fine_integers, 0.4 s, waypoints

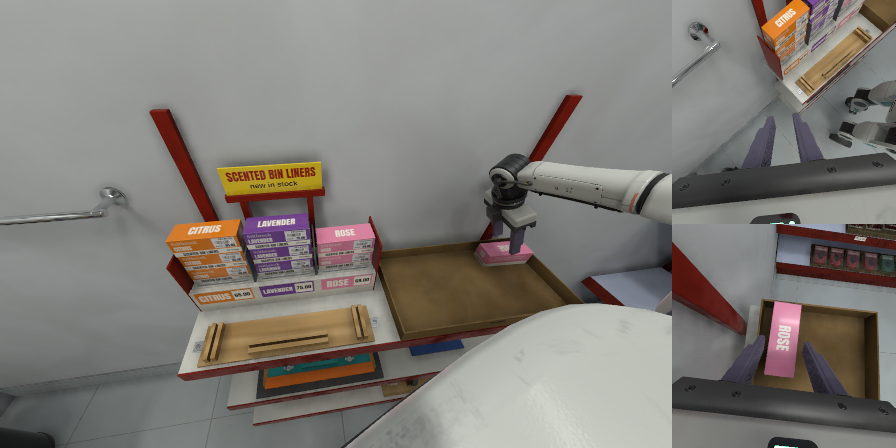R 297 -709 88, -18 -40 -90, -91 41 0, 64. L 451 300 355, 24 -35 -91, -83 -56 0, 30. Base. Head -30 41. Camera 143 -42 563, 65 -37 -66, -50 -87 0
29712,-70940,8799,14854,-23010,3419,6392,45090,29978,35459,25490,-13477,5704,3009,0,0,0,-5199,7203

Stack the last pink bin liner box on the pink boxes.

28867,-72934,3650,14902,-22999,3446,6392,45088,29967,35461,25489,-13480,5702,3009,-21,2,-4,-5181,7201
